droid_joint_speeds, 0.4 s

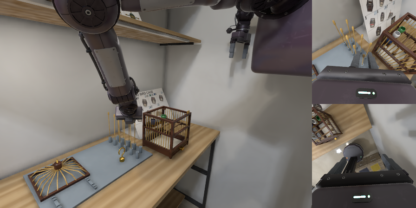R joints -17 139 23 111 -68 42 138, 439 -312 528, 0 0 -100, 0 -100 0, 110. L joints 66 68 -113 96 4 -9 81, 553 288 201, 68 -31 -66, -41 -91 1, 23. Torso joints 945. Base. Camera -112 544 487, 83 -50 -27, -51 -86 4

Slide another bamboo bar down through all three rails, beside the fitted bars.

[0.00, 0.00, 0.00, 0.00, 0.00, 0.00, 0.00, 0.00, 0.00, 0.00, 0.00, 0.00, 0.00, 0.00, 0.00, 0.94, 0.000, 0.000, 0.000, 0.000]
